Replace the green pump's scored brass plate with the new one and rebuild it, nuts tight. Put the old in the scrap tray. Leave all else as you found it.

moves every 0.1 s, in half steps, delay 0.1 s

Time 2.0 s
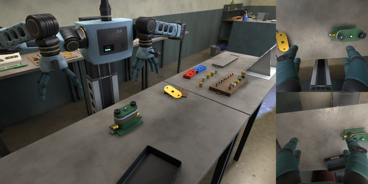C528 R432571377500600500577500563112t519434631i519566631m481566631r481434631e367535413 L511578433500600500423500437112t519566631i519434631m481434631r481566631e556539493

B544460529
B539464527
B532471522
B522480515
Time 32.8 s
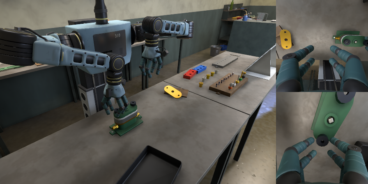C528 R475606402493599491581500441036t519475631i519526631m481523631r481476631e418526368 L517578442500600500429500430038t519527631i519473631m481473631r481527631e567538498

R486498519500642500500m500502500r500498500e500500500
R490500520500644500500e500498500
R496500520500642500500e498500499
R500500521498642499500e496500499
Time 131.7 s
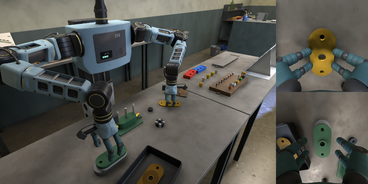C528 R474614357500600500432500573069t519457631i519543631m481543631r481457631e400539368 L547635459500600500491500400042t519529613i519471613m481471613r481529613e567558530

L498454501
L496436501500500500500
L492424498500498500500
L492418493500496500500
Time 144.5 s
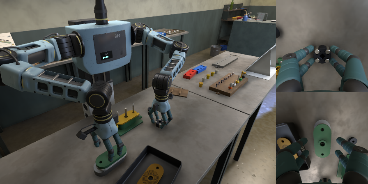C528 R474614357500600500432500573069t519457631i519543631m481543631r481457631e400539368 L527631413500600499571500429038t519527631i519473631m481473631r481527631e557563483

hold
Lt500495500i500505500m500505500r500495500
L499500504
Lt500495500i500505500r500495500
Lt500501500i500505500m500499500r500494500
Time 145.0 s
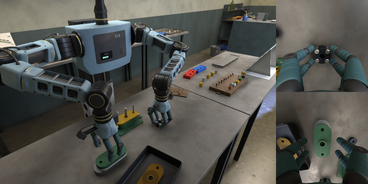C528 R474614357500600500432500573069t519457631i519543631m481543631r481457631e400539368 L527632413500600499571500429031t519523631i519476631m481476631r481524631e557563483

Lt500498499i500504499m500503499r500496499
Lt500494498i500508497m500509497r500491497
L501500502t500490497i500513496m500515496r500487496
Lr500487496
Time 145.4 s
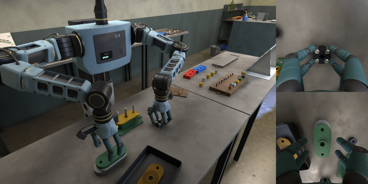C528 R474614357500600500432500573069t519457631i519543631m481543631r481457631e400540368 L527632413500600499571500429029t519523631i519477631m481477631r481522631e557564483

Lt500492498
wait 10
Lr500487496
hold
Li500512496
hold
hold
hold
hold
hold
hold
hold
hold
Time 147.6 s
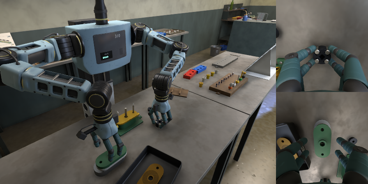C528 R474614357500600500432500573069t519457631i519543631m481543631r481457631e400539368 L527632413500600499571500429027t519522630i519478631m481477631r481522631e557564483

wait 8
Li501512496
Li501512496m501513496
Li501512496m501513496
Li501512496m501513496
Li501512496m501513496
Li501512496m501513496
Li501512496m501513496
Li501512496m501513496
Li501512496m501513496r501487495
Li501512496m501513496r501487495
Li501512496m501513496r501487495
Li501512496m501513496r501487496
Li501512496m501513496r501487496
Li501512496m501513496r501487496
Li501512496m501513496r501487496
Li501512496m501513496r501487496
Li501512496m501513496r501487496
Li501512496m501513496r501487496
Lt499493498i501512496m501513496r501487496
Li501512496m501513496r501487496
Li501512496m501513496r501487496
Li501512496m501513496r501487496
L499496504i501512496m501513496r501487496
Li501512496m501513496r501487496
Li501512496m501513496r501487496
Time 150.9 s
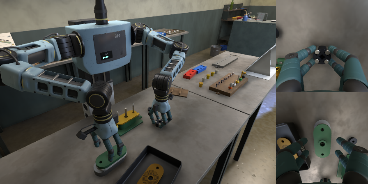C528 R474614357500600500432500573069t519457631i519543631m481543631r481457631e400540368 L527632413500600499571500429027t518522630i519478631m481477631r481522631e557564483

L501498502i501512496m501513496r501487496
Li501512496m501513496r501487496
L501494502i501512496m501513496r501487496
L499478504i501512496m501513496r501487496
L499458504i501512496m501514496r501487496
L499434502i501512496m501514496r501487496
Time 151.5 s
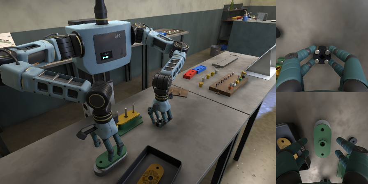C528 R474614357500600500432500573069t519457631i519543631m481543631r481457631e400539368 L527629413500600499571500429027t518522630i519478631m481477631r481522631e558562483

L499420504i501512496m501513496r501487496
L499410502i501512496m501513496r501487496
L499408504i501512496m501514496r501487496
L495408503i501512496m501514496r501487496
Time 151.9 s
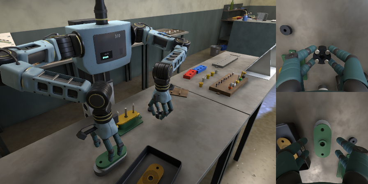C528 R474614357500600500432500573069t519457631i519543631m481543631r481457631e400539368 L527615413500600499571500429027t518522630i519478631m481477631r481522631e560556483

L484412505i501512496m501514496r501487496
L456426506i501512496m501513496r501488496
L425442505t500493499i501512497m501514496r501488496
L398466505500502500500i501512497m501514496r501487496
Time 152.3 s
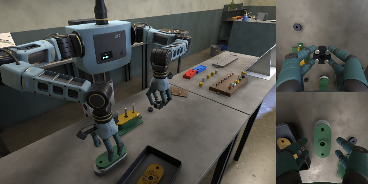C528 R474614357500600500432500573069t519457631i519543631m481543631r481457631e400539368 L523603413500600499571500429027t518522630i519478631m481477631r481522631e560552482

L381482506500504500500i501512496m501514496r501487496
L375494506500504500500i501512496m501513496r501487496
L375498506i501512496m501513496r501487496
L385502507500502500500i501512496m501513496r501487496
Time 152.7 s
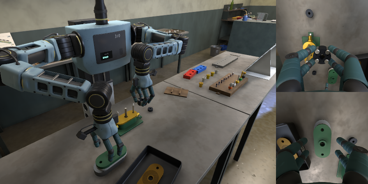C528 R474614357500600500432500573069t519457631i519543631m481543631r481457631e400539368 L500600413500600499569499428027t519522631i519479631m481477631r481522631e551551471

L402506508500502500500i501512496m501513496r501487496
L431516506i501512496m501513496r501487496
L459522504499502502500i501512496m501513496r501487496
L482520503i501512496m501513496r501488496
